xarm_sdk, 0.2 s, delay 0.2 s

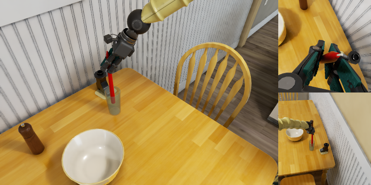R 1031 -359 286, 57 6 -82, 12 -99 1, 13. Camera 897 353 827, 0 -72 -70, -100 0 0
arm.set_servo_cartesian([1031.5, -359.1, 285.7, 179.5, -34.9, 7.3])
arm.set_gripper_position(97)

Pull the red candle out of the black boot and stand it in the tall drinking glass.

arm.set_servo_cartesian([1031.1, -359.2, 235.3, 179.5, -34.9, 7.2])
arm.set_gripper_position(49)
